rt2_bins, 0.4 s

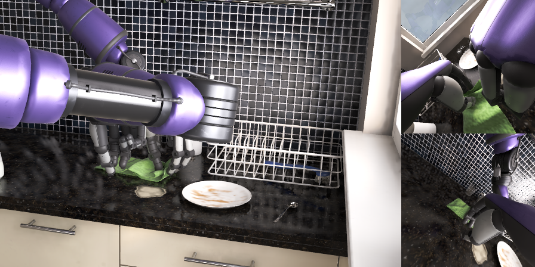R 608 283 66, 14 11 -98, 76 63 18, 23, tips 26 57 218, 41 106 219, 11 106 219, -17 71 115, -37 69 105. L 783 282 35, 0 0 -100, -52 86 0, 24, tips 26 -56 217, 41 -107 219, 11 -107 219, -17 -70 115, -38 -70 101. Camera -12 -1170 614, 52 81 -27, 85 -53 4

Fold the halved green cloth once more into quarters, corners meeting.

0 128 128 128 128 128 128 220 128 128 128 128 128 128 128 128 128 128 128 128 128 128 128 138 112 129 126 126 128 233 129 122 127 128 131 127 128 129 127 128 128 125 129 128 126
